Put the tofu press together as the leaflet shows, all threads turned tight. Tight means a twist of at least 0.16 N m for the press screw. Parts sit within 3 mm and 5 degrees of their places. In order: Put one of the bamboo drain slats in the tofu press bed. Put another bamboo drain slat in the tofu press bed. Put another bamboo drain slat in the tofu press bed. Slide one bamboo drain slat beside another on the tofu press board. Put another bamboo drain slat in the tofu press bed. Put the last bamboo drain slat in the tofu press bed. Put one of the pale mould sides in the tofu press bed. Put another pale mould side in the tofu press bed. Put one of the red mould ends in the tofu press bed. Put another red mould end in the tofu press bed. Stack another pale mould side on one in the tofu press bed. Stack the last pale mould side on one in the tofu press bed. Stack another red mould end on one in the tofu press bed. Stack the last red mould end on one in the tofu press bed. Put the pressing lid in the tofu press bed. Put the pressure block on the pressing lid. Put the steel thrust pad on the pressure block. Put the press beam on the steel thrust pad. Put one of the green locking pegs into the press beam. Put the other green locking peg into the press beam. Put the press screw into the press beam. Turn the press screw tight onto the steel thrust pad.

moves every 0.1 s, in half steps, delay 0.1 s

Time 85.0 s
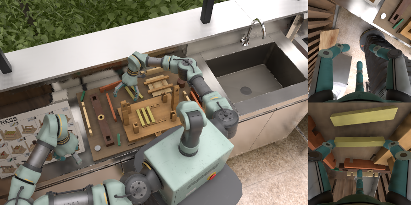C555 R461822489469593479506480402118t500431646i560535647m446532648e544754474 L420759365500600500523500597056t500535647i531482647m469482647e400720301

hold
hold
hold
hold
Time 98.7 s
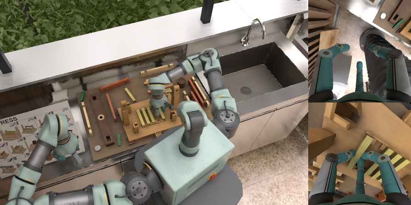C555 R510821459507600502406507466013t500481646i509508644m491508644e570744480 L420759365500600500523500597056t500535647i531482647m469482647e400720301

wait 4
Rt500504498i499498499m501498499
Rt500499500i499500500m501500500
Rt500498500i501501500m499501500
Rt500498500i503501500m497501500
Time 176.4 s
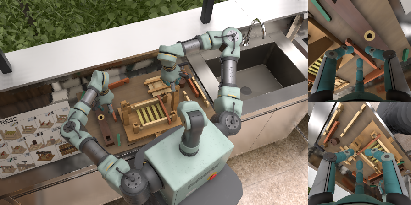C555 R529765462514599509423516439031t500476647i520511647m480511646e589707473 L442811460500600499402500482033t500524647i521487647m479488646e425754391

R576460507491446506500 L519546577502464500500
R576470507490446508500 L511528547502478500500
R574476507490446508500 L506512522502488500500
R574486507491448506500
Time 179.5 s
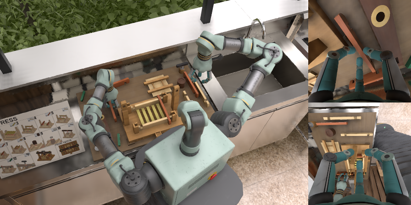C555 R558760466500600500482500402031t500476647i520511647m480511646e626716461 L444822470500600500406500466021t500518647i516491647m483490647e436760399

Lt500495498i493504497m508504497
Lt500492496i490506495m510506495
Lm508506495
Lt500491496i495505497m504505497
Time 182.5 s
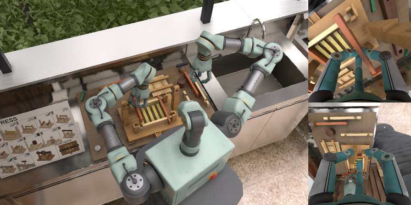C555 R558760466500600500482500402031t500476647i520511647m480511646e626715460 L482800450478597493408477467010t500516647i508492644m492492644e443742406

Li497505498m503505498
Lt500492497
L499500496m503505498
hold
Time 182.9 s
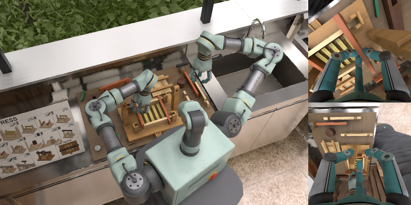C555 R558760466500600500482500402031t500476647i520511647m480511646e626715460 L483804448478597492408477467009t500516647i508493644m492493644e443745406

Li498504498m502504498
Lt500494497i499503499m501504499
Li500503499m500503499
Li501503500m499503500
Lt500495498
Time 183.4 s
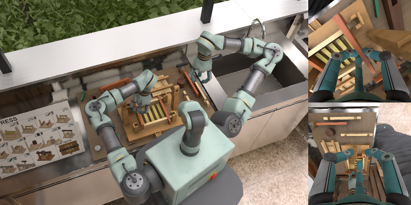C555 R558760466500600500482500402031t500476647i520511647m480511646e626715460 L483804448478597492408477467010t500516647i508492644m492492644e443745406

Lt500494497i499503499m501504499
hold
L498498498
L499504496502498500500
L499512496504498501500t500493497i499504498m501504498
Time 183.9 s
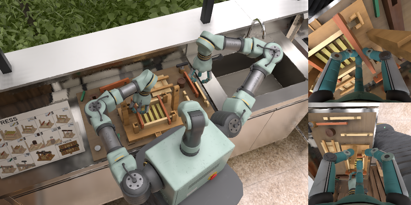C555 R558760466500600500482500402031t500476647i520511647m480511646e626715460 L482804448478597492408477467010t500516647i508492644m492492644e443745406

L499518494i498504498m502504498
L499522496504498501500
L499526496t500492497m503505498
L499530496i497505498
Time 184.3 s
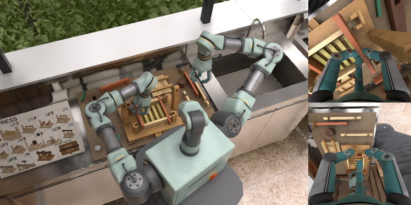C555 R558760466500600500482500402031t500476647i520511647m480511646e626715460 L482808448478597493409477466009t500516647i508493644m492492644e442748405

L499530496
L498528498i498505498e504512501
L496532497e504510501
L497536495t500493497i499504499m501504499e502504500
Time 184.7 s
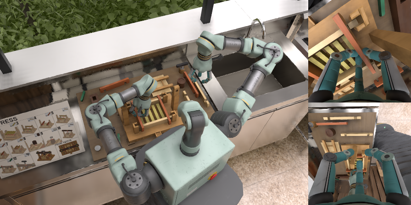C555 R558760466500600500482500402031t500476647i520511647m480511646e626715460 L482813448478597494409477465009t500516647i508493644m493493644e443750405

L497528495t500494497i500503499m500504499e502504500
L497516495i500503500e502506500
Li501503500e502504500
Li500503500
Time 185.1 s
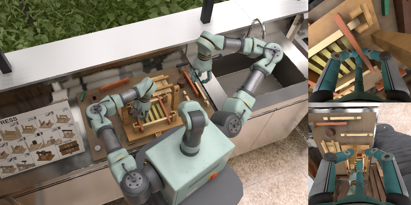C555 R558760466500600500482500402031t500476647i520511647m480511646e626715460 L482816448478597494409477465009t500517647i508493644m492492644e442751405

Lt500493497i499504499m501504499
Lt500492496i498504498m501505498
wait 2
R498498498500506500500i501501500m498501500 Lt500496498i499502499m501502499
R498502498500512500500 Lt500500501i500500501m500500501
R498528500500526500500 Lt500502500i502499500m499499500
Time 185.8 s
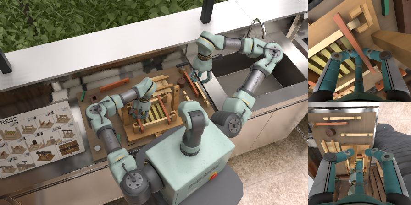C555 R558760466500600500480500402032t500476647i521512647m479512646e626715460 L482816448478597494409477465010t500517647i508492644m493492644e442751405

R496556501500536500500 Lt500503500i503499500m497499500
R495582503500544500500 Lt500504499i504498500m496498500
R495592503500548500500 Lt500506500i508497501m492497501
R495596503500550500500 L501488496t500504500i509497502m491497502
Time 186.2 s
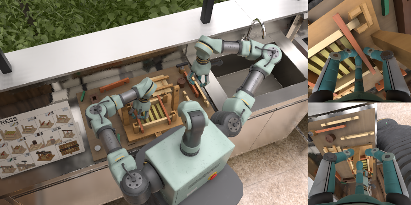C555 R557770467500600500460500408033t500476647i521512647m479512646e627720462 L482817448478597494409477465018t500521646i512490644m489490644e442751405

R496596501500550500500 L501476496i508498502m492498502
R495596503502550500500 L501460496
R493596503502550500500 L498448498i503500501m497500501
R493596503502550500500 L498426498i502500501m498500501
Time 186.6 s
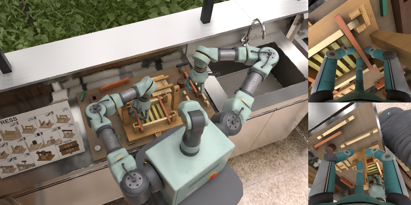C555 R557786468500600500438500422033t500476647i521512647m478512646e627727463 L482812448478597494409477465029t500524647i519488646m481488646e442748405

R493598503500550500500 L500404498
R495598503500550500500e483530513 L500386498
R495598503500550500500 L501378496
R495596503500550500500 L500374492
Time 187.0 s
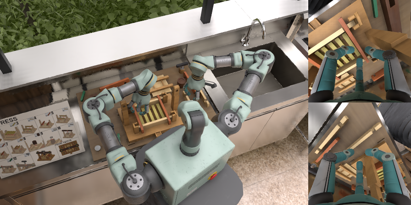C555 R556799469500600500421500438033t500476647i521512647m478512646e625731464 L482800448478597494409477465031t500524647i520488647m480488647e442740405

R495592503502548500500 L495374485500502500500
R495578503502542500500 L485378464500506498500
R498560502502534500500 L475386440499510496500
R498536500 L463404411499514494500
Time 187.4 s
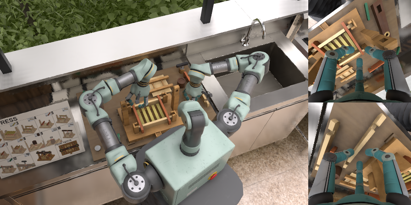C555 R555815470500600500408500462033t500476647i521512647m478512646e623737467 L480779445479598494408478467031t500524647i520488647m480488647e439723402

L453422389499516494500
R499504496500504500500 L445438375500518492500
L441448368500518492500
L437454365498520491500
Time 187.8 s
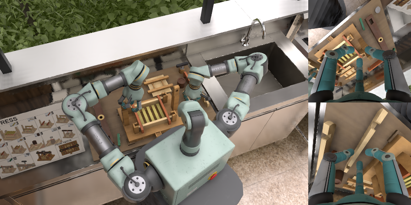C555 R555817470500600500406500466033t500476647i521512647m478512646e622738467 L473768427482598496405482476031t500524647i520488647m480488647e426717390

L433458366498520491500e407494392
L426462369498522491500e409500382
L420466370500522490500e414504369
L413472375500522490500
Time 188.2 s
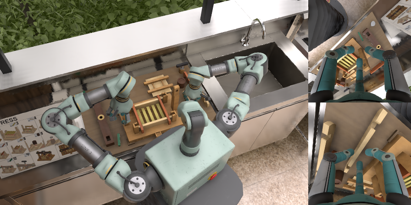C555 R555817470500600500406500466033t500476647i521512647m478512646e622738467 L464763410486599498402486485031t500524647i520488647m480488647e415716377

L406478377500522490500
L401484384498520489500
L396488388498522491500
L391492393498522491500
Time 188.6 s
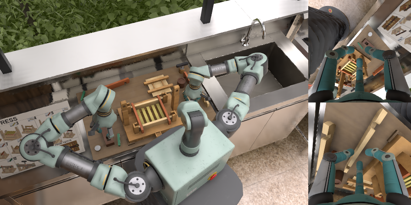C555 R555817470500600500406500466033t500476647i521512647m478512646e622738467 L449759392491600499400491497031t500524647i520488647m480488647e402717353

L386496396500522492500
L385500400500522490500
L387502404500520492500
L402502417500518492500
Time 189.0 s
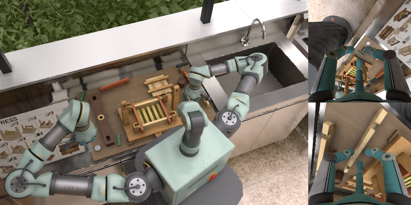C555 R555817470500600500406500466033t500476647i521512647m478512646e622738467 L432759376497600500400497508031t500524647i520488647m480488647e397720324

L423500436499514494500
L453500458
hold
hold
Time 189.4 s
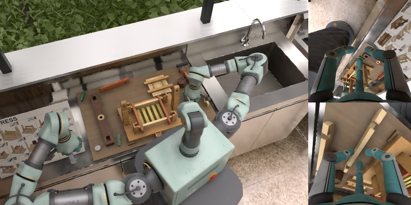C555 R555817470500600500406500466033t500476647i521512647m478512646e622738467 L420760366500600500401500516031t500524647i520488647m480488647e399724304

hold
hold
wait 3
R502498500 L502498500
hold
